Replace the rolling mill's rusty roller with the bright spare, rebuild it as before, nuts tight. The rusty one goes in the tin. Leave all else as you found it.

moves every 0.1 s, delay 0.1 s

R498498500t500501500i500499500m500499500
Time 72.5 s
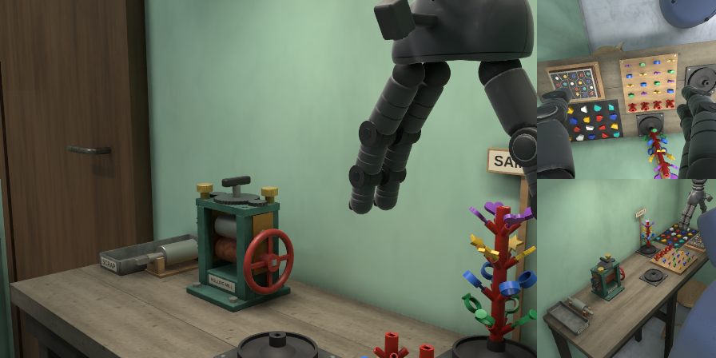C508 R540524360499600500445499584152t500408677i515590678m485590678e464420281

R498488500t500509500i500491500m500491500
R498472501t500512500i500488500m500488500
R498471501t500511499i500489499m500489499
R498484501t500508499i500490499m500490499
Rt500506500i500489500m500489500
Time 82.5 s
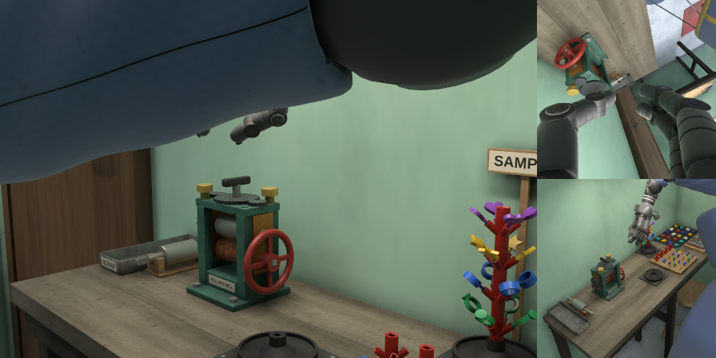C508 R485513453453576544412463471030t500473676i515526678m485526678e518483307

R483499511495496495500e499475519
R484499510495497495500e497474518
R485500508495497495500e496474517
R486500507495497495500e495474517
R487500506495497495500e493473517
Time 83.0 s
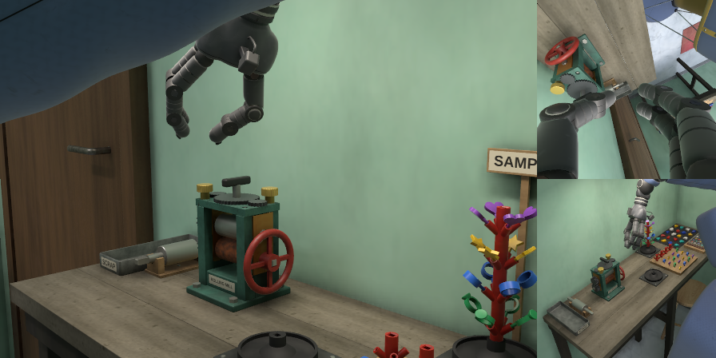C508 R477513458458585533411468468030t500473676i515526678m485526678e516465320

R488500506495497494500e492473516
R489500505495498494500e492474516
R490500504495498495500e491475515
R490500503495498495500e491476514
R491500502495499495500e490476513
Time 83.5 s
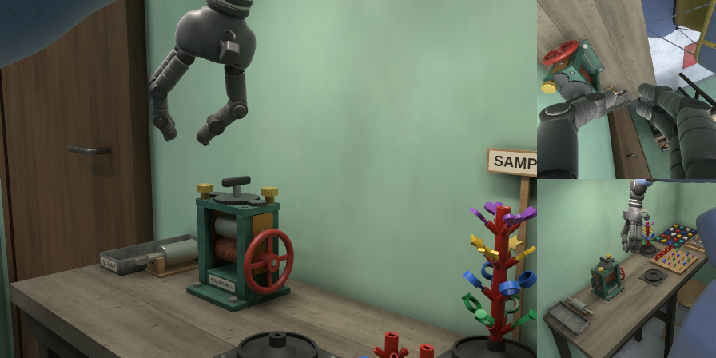C508 R472514460465591524410474466030t500473676i515526678m485526678e513453328

R493500501495499495500e489477512
R494500501495499494500e489478511
R494499501496499495500e489479510
R494499500496499495500e488479510
R496500499496499495500e488481509
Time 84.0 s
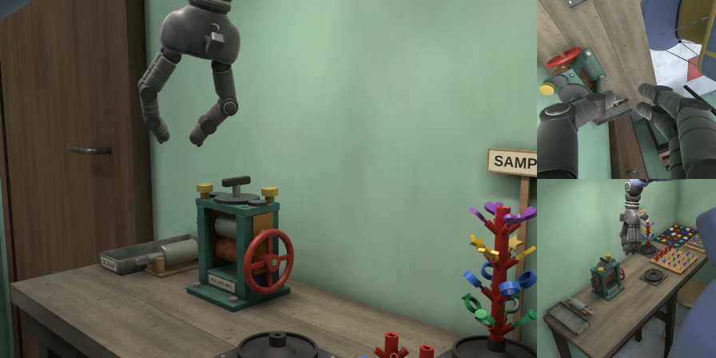C508 R470515460473595515408479467030t500473676i515526678m485526678e506440335

R496499499496500495500e489482509
R497499499496500495500e489483509
R497498500496500496500e488483508
R497499499497500496500
R498498499497500496500e489485506
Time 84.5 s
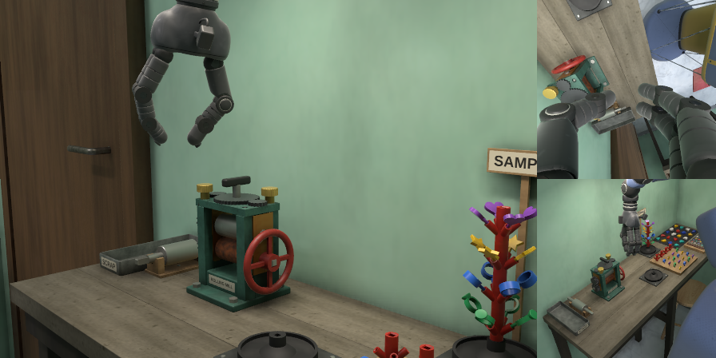C508 R469515459481598508407485468030t500473676i515526678m485526678e500430340

R498499498497500496500
R498498499497500496500e489486506
R498499498497500497500
R499498498497500497500e490489504
R499498498498500497500
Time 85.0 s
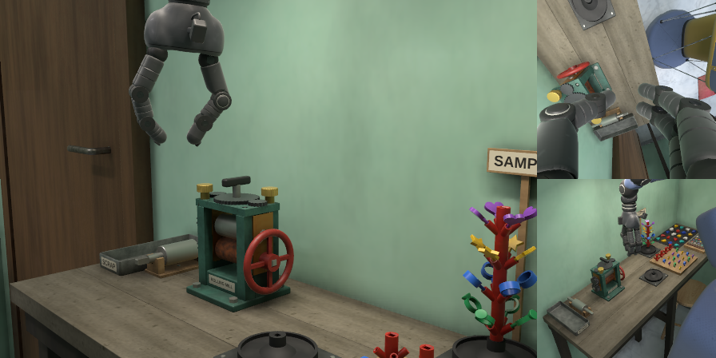C508 R469515458488599503406489468030t500473676i515526678m485526678e494422343

R499498499498501497500e492491503
R499498499498501497500
R499498499498500497500
R499498499e494494502
R499498499499500498500e494494501
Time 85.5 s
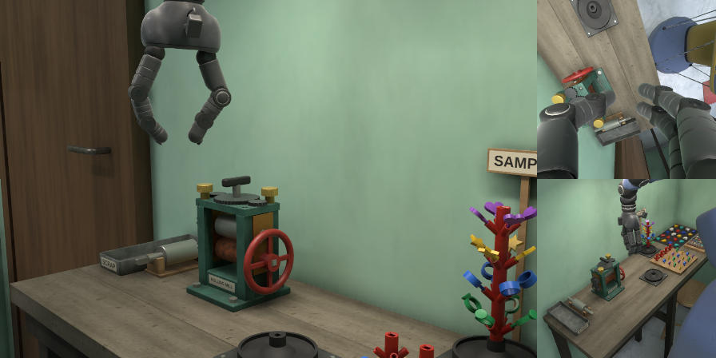C508 R469514457493600500405493469030t500473676i515526678m485526678e489417345

R499498499e496496501
R499499499499500499500e497497501
R499499500499501499500
R498499500
hold
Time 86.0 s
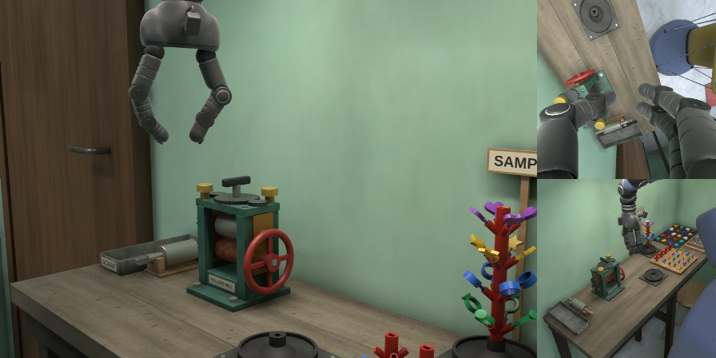C508 R470514456495600499405495470030t500473676i515526678m485526678e486414346

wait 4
R499499500
hold
hold
hold
R511500511
R524501521
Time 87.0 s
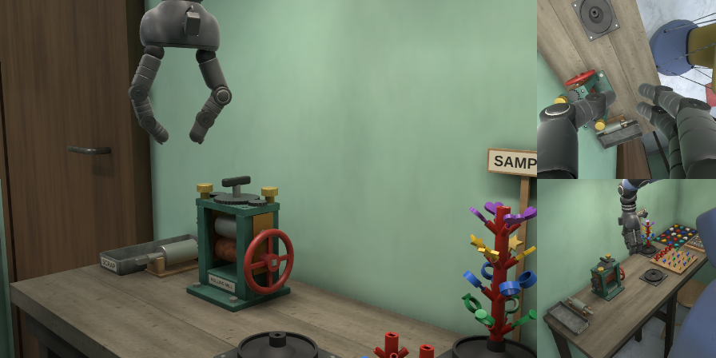C508 R470514456495600499405495470030t500473676i515526678m485526678e486414346

R533509529e505504529
R538516533
R540520534500500499500
R541520534
R541520534e508512538
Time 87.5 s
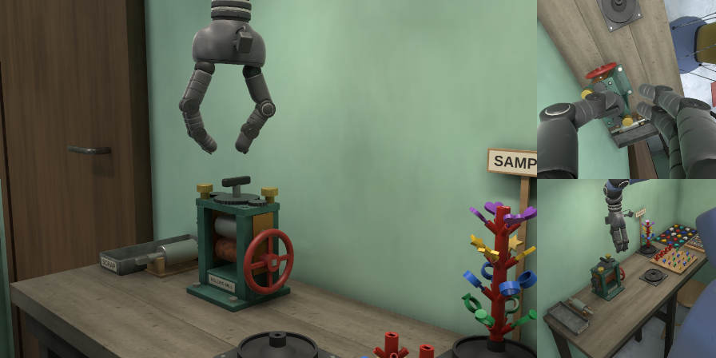C508 R490522473494600498405493470030t500473676i515526678m485526678e490419366

R537518532
R522511520
R507504507
R499498500501499498500
R498497499
